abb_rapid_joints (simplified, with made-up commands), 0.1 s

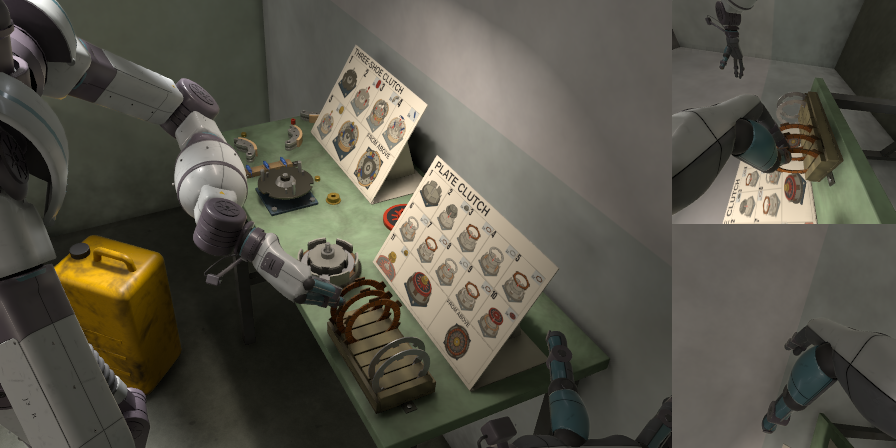R joints 22 34 32 95 79 -52 62, 700 -599 1232, 66 74 11, 74 -62 -24, 119, tips 21 -14 152, 30 130 154, 6 130 155. L joints 54 34 -90 126 -21 -58 22, 509 -103 946, 80 1 -60, -21 94 -26, 0, tips 21 -49 153, 25 -65 155, 9 -54 88. Torso joints 561. Camera 264 -1004 1827, 21 77 -61, 96 -26 0
T_ROB_R: MoveAbsJ [21.6,34.1,31.5,94.7,78.7,-52.3,61.9], v10, fine, tool0;
T_ROB_R: g_MoveTo 119.0;
T_ROB_R: Set_thumb [21.3,-13.6,151.9];
T_ROB_R: Set_index [29.9,129.6,153.6];
T_ROB_R: Set_middle [5.8,130.3,154.5];
T_ROB_L: MoveAbsJ [53.7,34.4,-89.7,126.4,-21.0,-57.9,22.5], v10, fine, tool0;
T_ROB_L: g_MoveTo 0.0;
T_ROB_L: Set_thumb [20.7,-49.3,152.6];
T_ROB_L: Set_index [25.0,-65.1,154.8];
T_ROB_L: Set_middle [8.6,-54.1,88.4];
Set_torso [560.5];

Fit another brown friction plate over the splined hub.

T_ROB_R: Set_thumb [21.2,-13.5,151.9];
T_ROB_L: MoveAbsJ [55.4,34.4,-89.1,128.5,-18.2,-59.9,21.0], v150, fine, tool0;
T_ROB_L: Set_thumb [26.1,-82.1,137.3];
T_ROB_L: Set_index [31.9,-31.5,136.9];
T_ROB_L: Set_middle [8.6,-54.1,84.3];
